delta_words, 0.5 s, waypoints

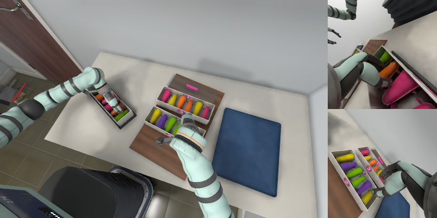R 51 549 175, 0 100 0, 23 0 97, 38, tips 13 14 105, 18 65 105, 3 65 106. L -285 713 340, 5 100 -5, -67 7 74, 32, tips 13 -17 104, 18 -62 105, 4 -62 105. Base. Camera 760, -4 91 42, 100 5 0

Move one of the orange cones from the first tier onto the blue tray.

R right 0 close 1t500500500i500499500m500499500 L down 2 close 22t501487498i500510498m500504500 B500500500
